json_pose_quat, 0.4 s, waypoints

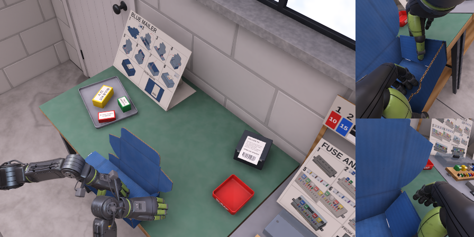R 510 -96 900, 29 17 -94, 76 -64 12, 81, tips 14 -4 124, 21 92 126, 4 92 125, -12 93 122, -27 93 107. L 427 15 870, -15 -22 -96, -87 50 2, 53, tips 16 -10 124, 21 -78 125, 4 -79 124, -12 -72 120, -28 -76 109. Base. Camera 236 -542 2012, 43 47 -77, 74 -67 0
{"right": {"position": [0.510, -0.096, 0.900], "rotation": [0.016, -0.889, -0.426, -0.168], "gripper": 0.081, "thumb": [0.014, -0.004, 0.124], "index": [0.021, 0.092, 0.126], "middle": [0.004, 0.092, 0.125], "ring": [-0.012, 0.093, 0.122], "little": [-0.027, 0.093, 0.107]}, "left": {"position": [0.427, 0.015, 0.870], "rotation": [0.121, 0.498, -0.856, 0.060], "gripper": 0.053, "thumb": [0.016, -0.010, 0.124], "index": [0.021, -0.078, 0.125], "middle": [0.004, -0.079, 0.124], "ring": [-0.012, -0.072, 0.120], "little": [-0.028, -0.076, 0.109]}, "base": [0.000, 0.000, 0.000]}

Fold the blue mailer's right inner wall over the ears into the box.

{"right": {"position": [0.514, -0.098, 0.904], "rotation": [0.006, -0.878, -0.444, -0.177], "gripper": 0.093, "thumb": [0.015, -0.010, 0.123], "index": [0.021, 0.100, 0.126], "middle": [0.004, 0.101, 0.125], "ring": [-0.012, 0.101, 0.122], "little": [-0.027, 0.098, 0.105]}, "left": {"position": [0.425, 0.016, 0.860], "rotation": [0.133, 0.499, -0.855, 0.050], "thumb": [0.015, -0.011, 0.124], "index": [0.021, -0.077, 0.125], "middle": [0.004, -0.079, 0.125], "ring": [-0.012, -0.074, 0.122]}}
